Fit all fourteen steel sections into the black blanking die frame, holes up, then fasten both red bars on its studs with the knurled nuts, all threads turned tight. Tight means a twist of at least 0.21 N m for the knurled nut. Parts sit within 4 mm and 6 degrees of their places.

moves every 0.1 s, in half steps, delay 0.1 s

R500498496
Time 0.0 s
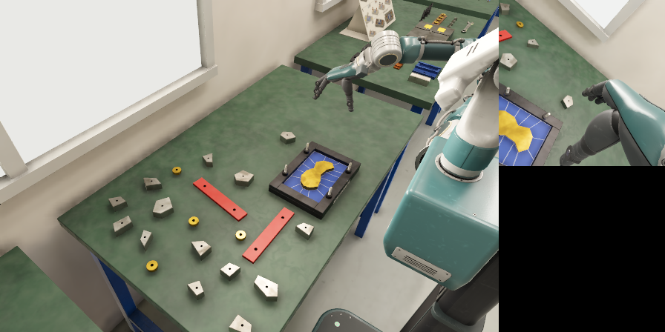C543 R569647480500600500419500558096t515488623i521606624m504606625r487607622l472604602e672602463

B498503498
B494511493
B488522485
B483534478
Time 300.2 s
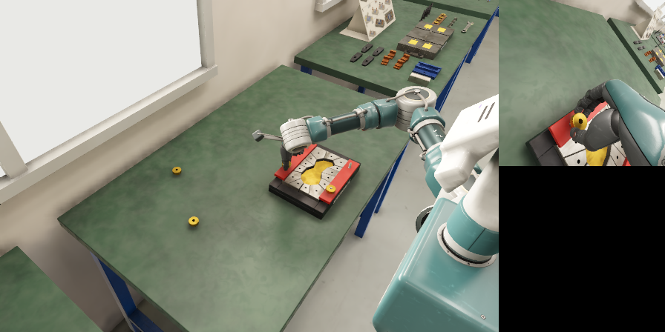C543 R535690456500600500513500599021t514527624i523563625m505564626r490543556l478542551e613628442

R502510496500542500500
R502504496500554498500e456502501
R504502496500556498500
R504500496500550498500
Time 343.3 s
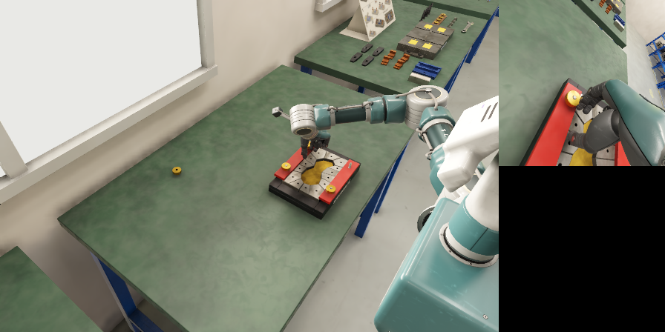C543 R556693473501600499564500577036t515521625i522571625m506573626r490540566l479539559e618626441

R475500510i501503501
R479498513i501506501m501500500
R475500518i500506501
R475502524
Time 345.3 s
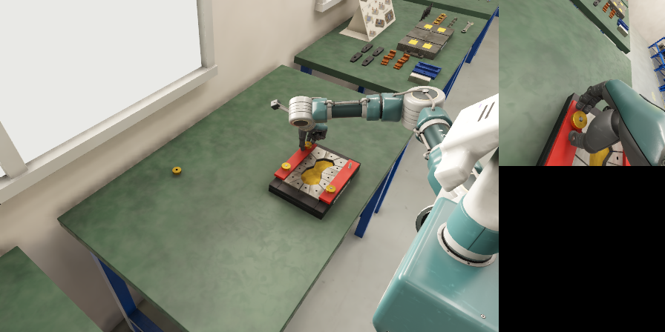C543 R555692484500600500560500580037t515521625i524573625m506573626r490540566l479539559e619627441

R502498498500420502500
R502498496500428500500
R502496496500442500500
R498498496500428500500
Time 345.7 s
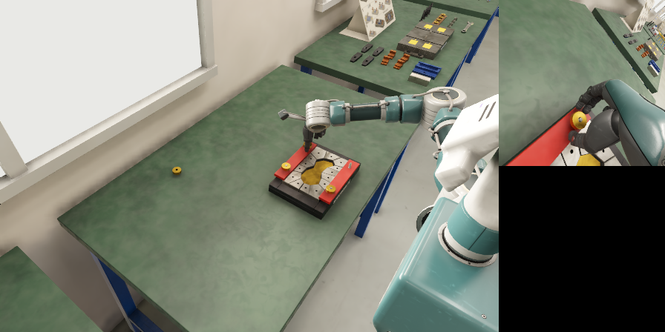C543 R556692484500600500516500599037t515521625i524573625m506573626r490540566l479539559e631626439

R500500498498404500500
R504500498498400500500
R506498498500410502500
R502498498500418502500
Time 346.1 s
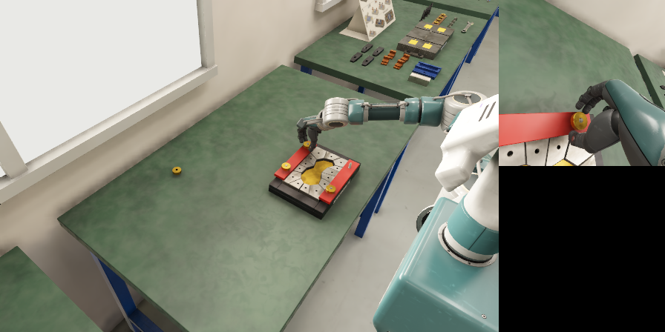C543 R556692483501600500457501591037t515521625i524573625m506573626r490540566l479539559e643626434

R500498500498424502500
R500498500498428502500
R500498500500430502500
R502498498500430500500e483498511
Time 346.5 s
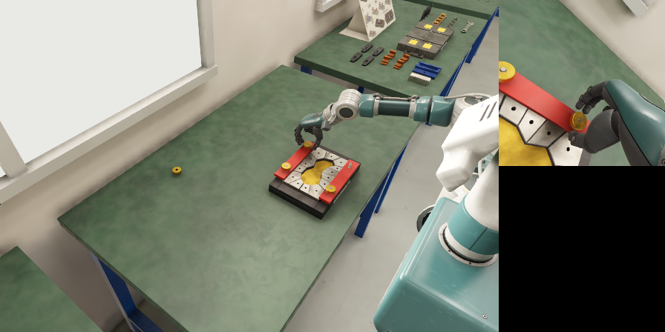C543 R556692484501600500416501555037t515521625i524573625m506573626r490540566l479539559e647626432

R500498498500426500500
R500496498500420500500
R498498496500414500500
R498496496498406500500
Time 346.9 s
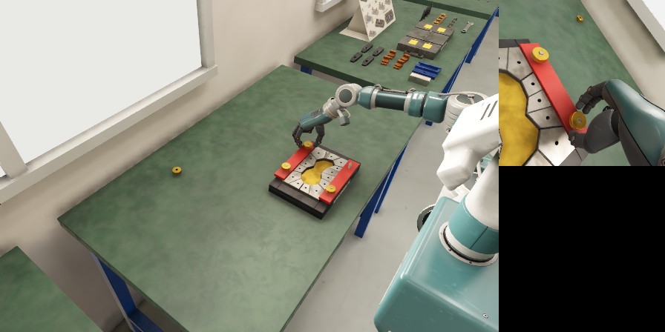C543 R556692484501600501400501505037t515521625i524573625m506573626r490540566l479539559e642626435

R498498496498394500500
R498500498500386500500
R498498498500384500500
R500498494498400498500t500506500i500495500m500494500
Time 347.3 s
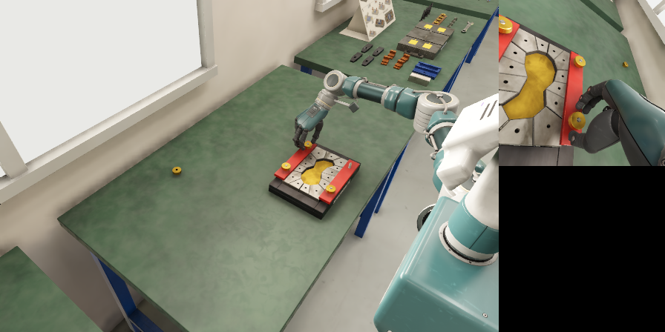C543 R556692484500600501422500437037t515521625i524573625m506573626r490540566l479539559e623630440

R499496492498428498500
R501498492500458498500t500505500i500495500m500494500
Rt500500499i500495500m500494499
R504498494502496496500t500500499i500495500m500494499
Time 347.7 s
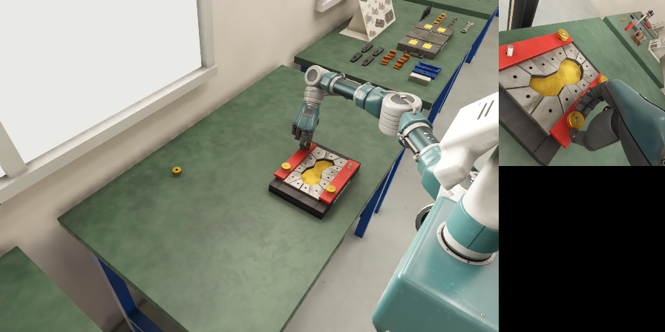C543 R555692484498600500466499406028t515525625i524568625m506567626r490540566l479539559e604632442

Ri500495500m500494500
R500498496t500504500i500499500m500499500
R502498498502508500500t501512498i499496499m500497498r500501498l500500499e504496500
R502498498502524500500t502519495i499493497m499494496r500500497l501500497e522494503
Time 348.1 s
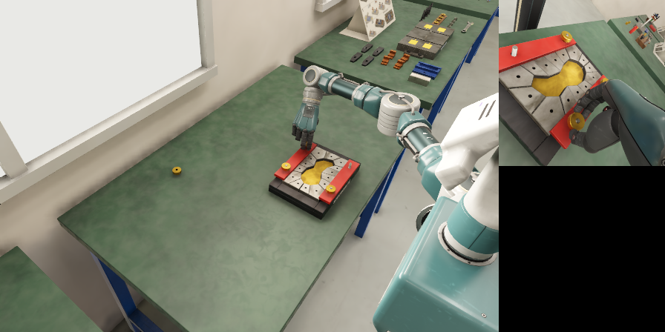C543 R555692484500600500467500405025t515524624i524565626m506562626r490540566l479539559e603632442

R504498496502552500500t502520494i498491497m499492496r500500497
R502498496502584500500t502520495i498489497m499490497r500500497l501501497
R502498496502606502500t503519495m500491497r500500497
R502498496502616502500r500500497l500500498e625486476
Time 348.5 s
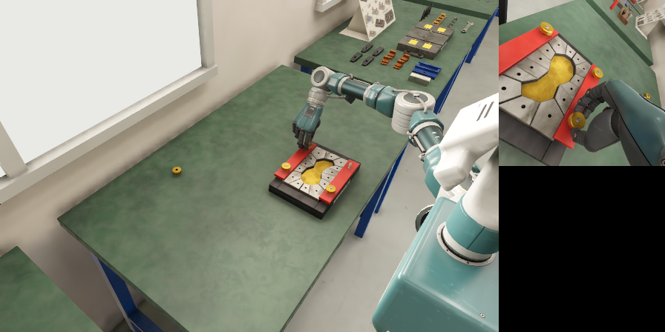C543 R556692484501600501437502422022t513527624i524565625m506563625r490540562l479540556e616631441

R502498498500612502500t507519494i499491497m500490496r500500497l500500498
R500498498500600504500
R502500498502592502500t511519495r500501498l500501498
R502498496502584502500
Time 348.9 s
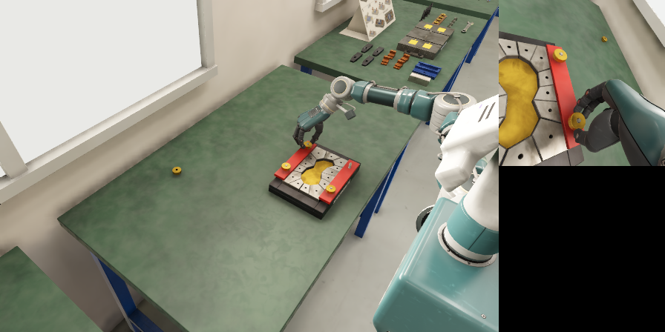C543 R556692484501600500401501488019t508528623i525563625m506562625r491540559l479540553e638628436

R502498496502578500500t514518495i497491497r499501498l500501498
R500498494502576500500t516518495
R500498494502576500500t518518495m499489495r499501499l500501499
R499498490502574502500
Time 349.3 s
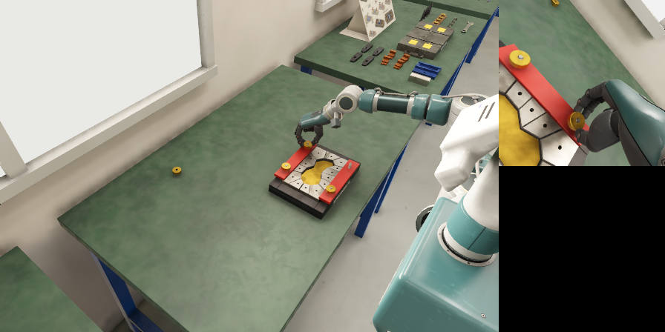C543 R556692485501600500410501543017t506530623i524563625m506561625r490541557l478541551e646626433

R497498490502578500500t518517496i498488497m499493497r500502499e490496507
R495496490502584500500e475496514
R491496491502590500500t516515496i497486496m500495498e459498521
R491496491502600500500
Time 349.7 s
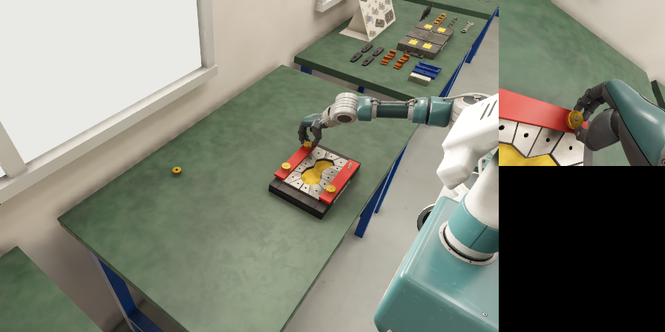C543 R557692485500600500446500584014t508532623i525565626m505558624r490543556l478542551e646626433

R487496491502610500500i497485495
R485496491502616500500t509514496i499487496m500496499
R481494491502608502500t509511497i499490497m500497500e402506528
R482494493502580500500t510502500i499497499m500504502r500498502l500499501e421504519
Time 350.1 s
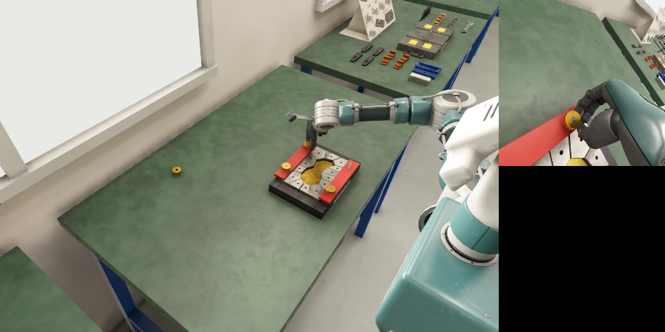C543 R559693485500600500518500598004t506538621i523561625m506553622r490543556l478542551e632627438

R484494495502550500500t511488503i500506500m501514503r500499503l501499504e445500512
Rt510481504i500511500m501515502r500499506l501498508
R484494497500506500500t511478505i500511500m501514501r500499505l501498506
Rt514483503i500506500l500499504
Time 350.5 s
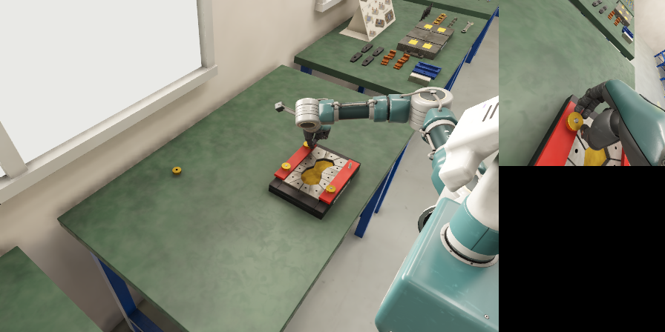C543 R557692484500600501556500583019t503532622i524567625m506565625r490542560l479540555e621627441

Rt506494501r500500502
Rt502500500r500500502l500500501
Rt499503500r500500502
R506498498r500500502
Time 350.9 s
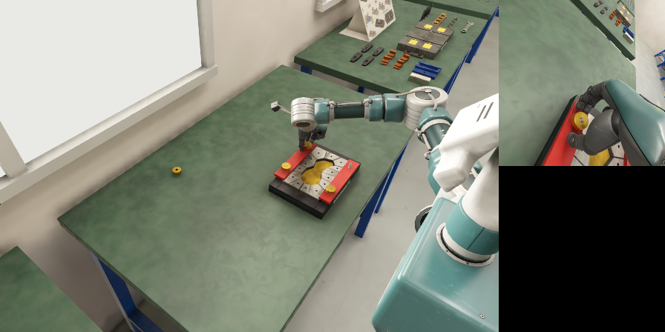C543 R555692484500600500556500583040t516518625i524573625m507573625r490541564l478539559e620627441

R508498497
R510498497
hold
hold
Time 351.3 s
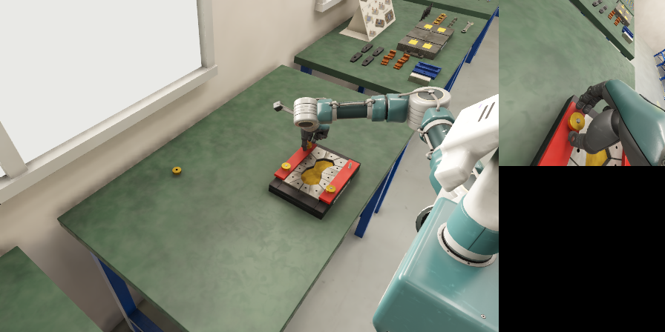C543 R557692484500600500556500583038t515520625i524573625m507573625r490541566l479539559e622627441

R500498498r500499501
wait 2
R500498496500488500500
R498498494500470500500
R500498494500438500500
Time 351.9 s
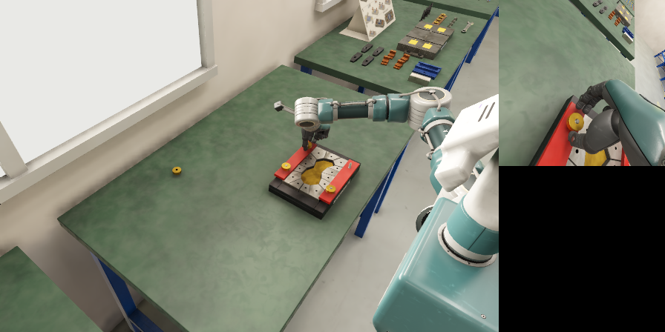C543 R557692484500600500554500584038t515520625i524573625m507573625r490540567l479539559e622627441

R502498496500410500500
R504498496500394500500
R502498496498390500500
R502500498498396500500
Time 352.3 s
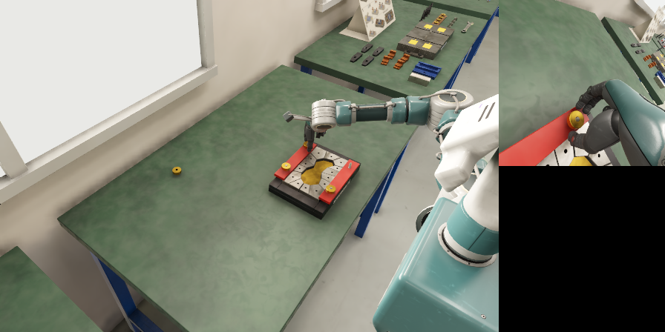C543 R557692484501600500500500600038t515520625i524573625m507573625r490540567l479539559e636627437

R500498498500406502500
R500498498500418502500
R500496500500436502500
R502496500500448502500
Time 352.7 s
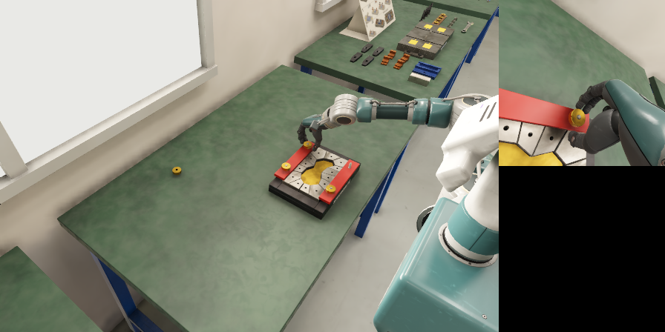C543 R557692484501600500437501578038t515520625i524573625m507573625r490540567l479539559e647626432

R502498498500446502500
R502498498498436500500
R502498498498430500500e483496511
R500498498500426500500i500499500
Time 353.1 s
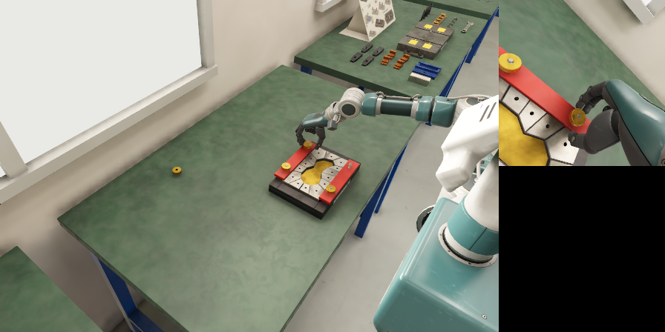C543 R558692484501600500411501546038t515520625i524574625m507573625r490540567l479539559e648626432

R498498496500422500500
R500500496498412500500
R498498496498408502500t500503500i500501500m500498500
R498498496500422502500t500506500i500501500m499500500
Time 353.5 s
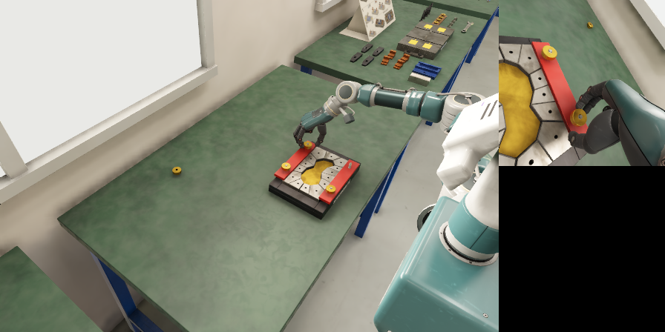C543 R558692484501600500400501492038t515520625i524573625m507573625r490540567l479539559e640627435

R496496494500446500500m500501500e445504518
R498496496500470500500t500505500m500501500
Rt500505500
Rt500505500
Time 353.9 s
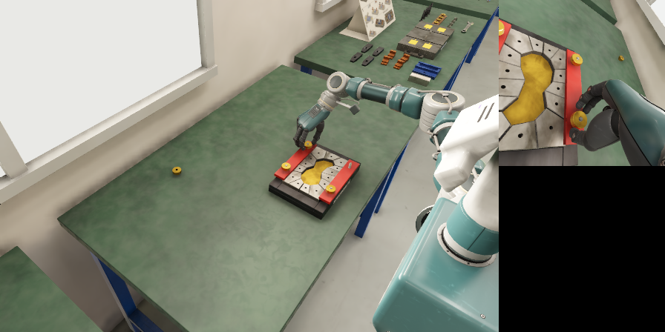C543 R557692484500600500412500452032t515526625i524574625m506573625r490540567l479539559e629628439

R502500496t500505500
Rt500503499i500498500m500498500r500500499
Rt501509497i499495499m500495499r500500497l500500498
Rt502515495i499492499m500492498l501500497
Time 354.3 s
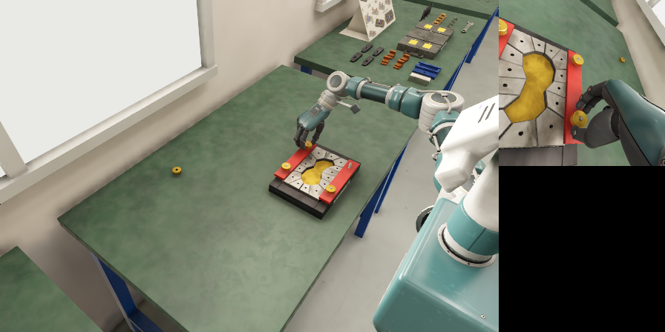C543 R557692484500600500413500451028t515530625i524574625m506573625r490540566l479539559e629629439

Rt502517494i499493499m499493498r500500497
Rt502517494i500493499m499492497r500500497l501501498
R500498496m500491498r500500497l501500498
R500498496500514500500r500500497l500500498
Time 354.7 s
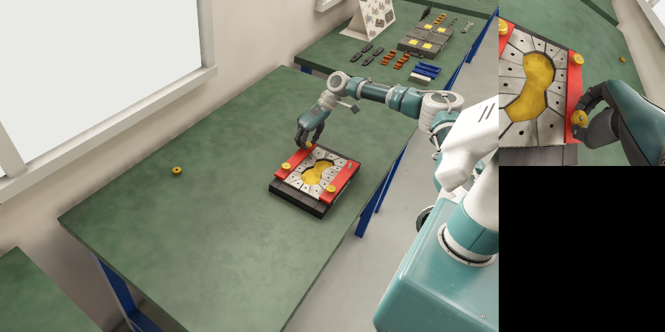C543 R557692484500600500413500452022t515532624i524569625m506570624r490540562l479540556e629629439

R500498496502532500500m500492498r500500497l500500498
R500498496502560500500l500500498
R500498498502584500500r500501498l500501498
R500498498502590500500
